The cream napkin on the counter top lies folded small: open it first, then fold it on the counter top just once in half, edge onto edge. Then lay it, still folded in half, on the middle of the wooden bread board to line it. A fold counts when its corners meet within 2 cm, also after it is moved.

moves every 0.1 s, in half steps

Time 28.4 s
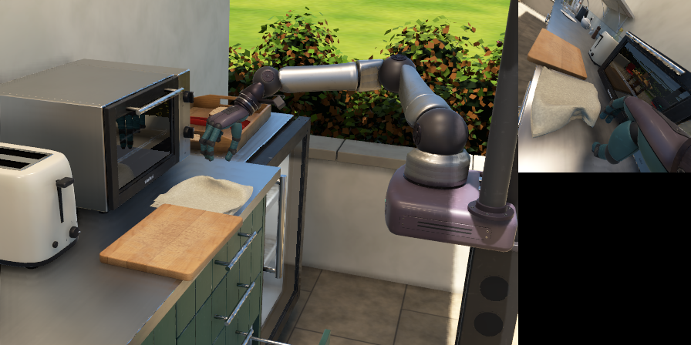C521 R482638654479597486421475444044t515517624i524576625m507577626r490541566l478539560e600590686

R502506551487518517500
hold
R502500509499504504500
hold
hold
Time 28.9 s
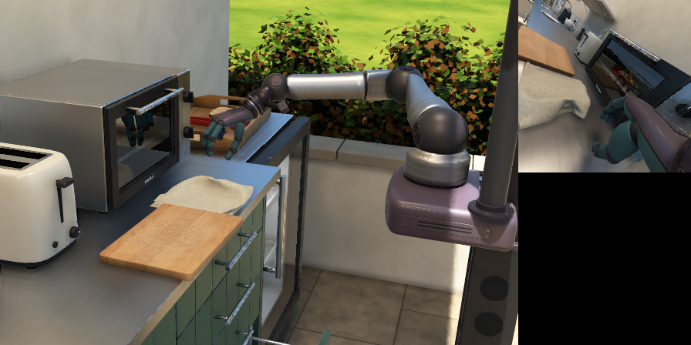C521 R481639660471594482419466452044t515517624i524576625m507577626r490541566l478539560e605596687

hold
R496496486501516498500t500497500i500502500m500502500
R492494477502530494500
R487492467502544492500t500498500
R487492465501548490500
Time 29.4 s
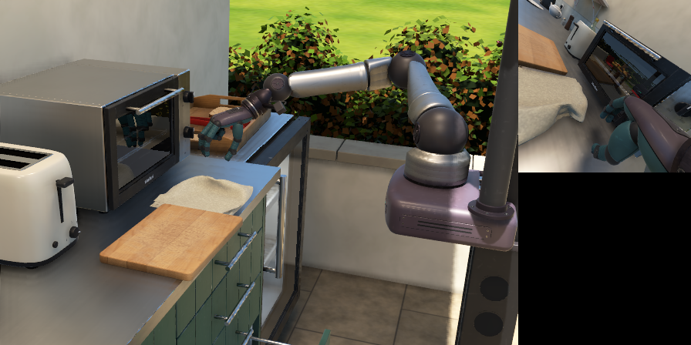C521 R480639657472595488411469466048t515515624i524578625m507578626r490541566l478539560e605585686

R485494464501548490500
R487494467501548490500
R487494467503548490500
R488492469503550490500
R487490473502548492500
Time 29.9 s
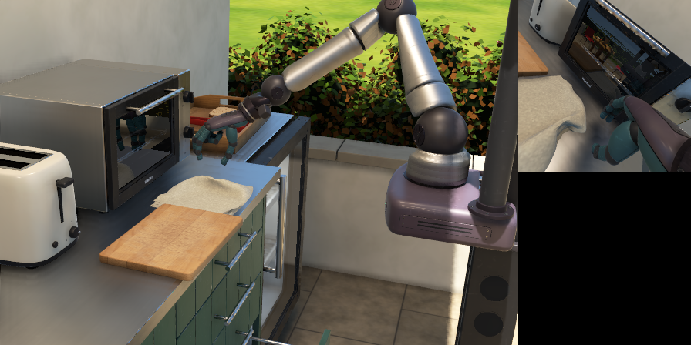C521 R477639651477597497403477497048t515515624i524578625m507579626r490541566l478539560e589547664

R488486478502546492500
R491486483502544494500
R490488485502542494500
R492492485501542496500
R492494483501540496500
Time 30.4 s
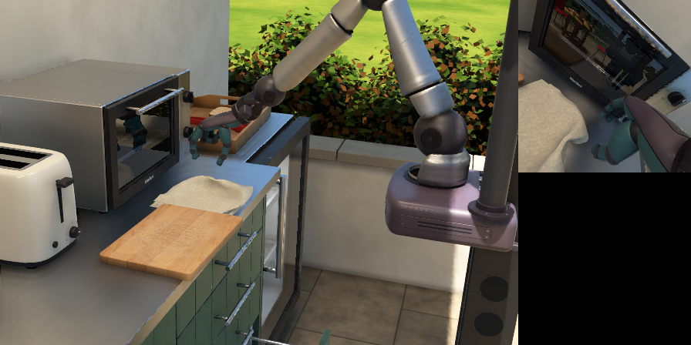C521 R475638647481598503405481527048t515515624i524578625m507579626r490541566l478539560e571529627

R492496483501542496500
R492496483499542496500
R492500483499544496500
R492500483499546496500
R492502483499548496500
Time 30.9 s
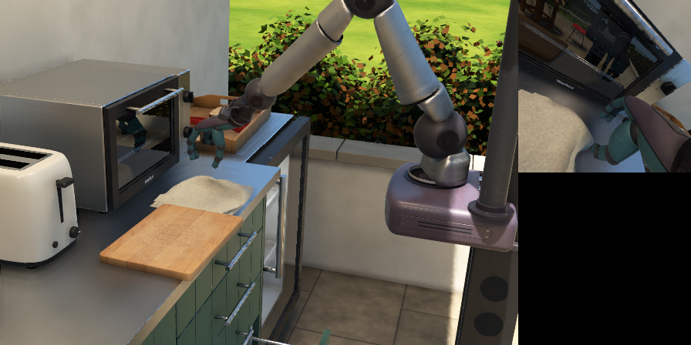C521 R473638644486599507417484554048t515515624i524578625m507579626r490541566l478539560e560530598

R491500481499550496500
R491500481497550495500
R491500481497550495500
R491500483497550495500
R492502483499550496500
